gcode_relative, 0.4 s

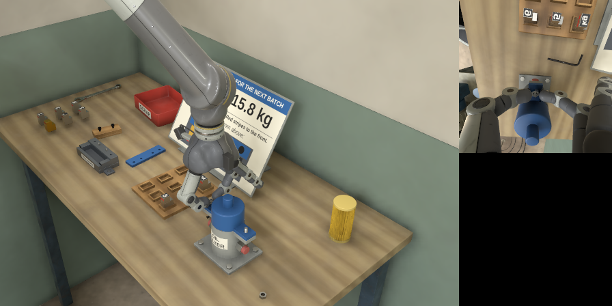R 554 -327 101, 0 1 -100, 100 0 0, 12, tips 0 -19 158, 30 118 163, 0 17 160, -30 118 163. Base. Camera -11 -1001 818, 56 61 -56, 74 -68 0

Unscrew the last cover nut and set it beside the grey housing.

G91 G1 X0.4 Y-1.2 Z0.0 A-0.2 B0.2 C-23.2 S0.0
M100 (thumb) 0.0 5.0 -0.2
M100 (index) 0.0 5.0 -4.1
M100 (middle) 0.0 -5.1 0.0
M100 (ring) 0.0 6.1 -5.1
